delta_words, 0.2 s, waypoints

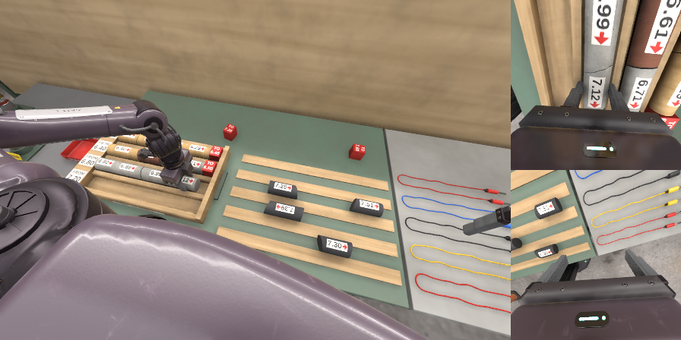R 486 396 88, 0 100 0, 90 0 -44, 110. L -245 607 345, 0 100 0, 24 0 97, 47. Base. Head 26 57. Camera 653, 0 84 54, 100 0 0

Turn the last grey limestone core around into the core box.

R right 0 L down 1 tipaway 0 open 16 B500500500
